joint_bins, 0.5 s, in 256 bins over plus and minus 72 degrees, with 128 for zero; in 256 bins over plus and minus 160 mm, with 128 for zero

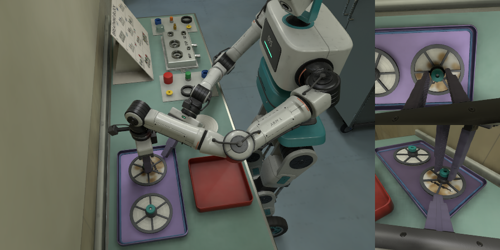R joints 39 -2 -61 85 -164 52 21, 531 205 901, 56 62 -56, 74 -67 0, 0. L joints 71 28 -58 60 -117 101 36, 597 261 922, 0 0 -100, 18 -98 0, 38. Torso joints 392. Camera 497 879 1813, -5 -66 -75, -100 8 0

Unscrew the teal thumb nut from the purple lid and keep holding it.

128 128 128 128 128 128 128 0 132 130 120 127 135 125 27 76 128
